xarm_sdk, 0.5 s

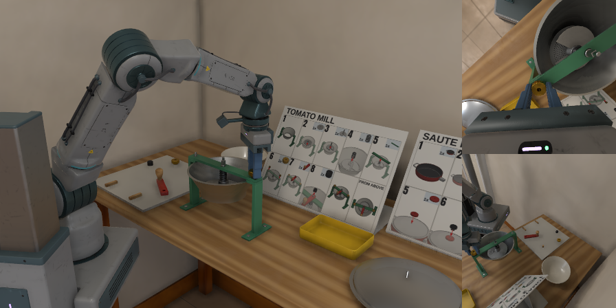R 250 -434 184, 1 0 -100, 92 39 1, 28. Camera -849 -505 656, 93 11 -36, 12 -99 0
arm.set_servo_cartesian([249.5, -433.9, 183.6, 179.7, 0.2, 113.0])
arm.set_gripper_position(219)

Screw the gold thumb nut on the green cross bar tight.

arm.set_servo_cartesian([247.4, -432.2, 185.4, 179.5, -0.1, 44.2])
arm.set_gripper_position(0)
